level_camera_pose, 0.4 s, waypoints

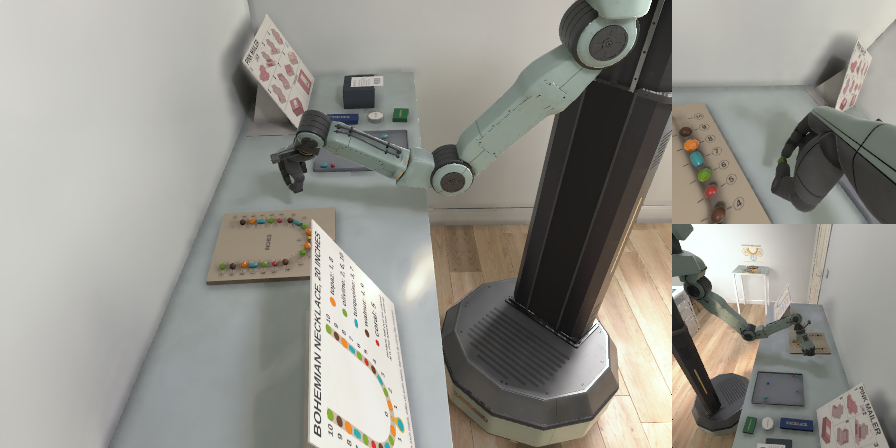R -185 805 1097, -7 100 -4, -45 1 89, 1, tips 22 40 129, 24 68 131, 8 53 80, -13 50 71. Base. Camera 859, -5 65 76, 100 8 0
R454701524493600496455501589001t500500500i500500500m500500500r500500500 B500500500

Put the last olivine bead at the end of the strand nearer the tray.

R425703508490599493442500581000t501503499i501497499
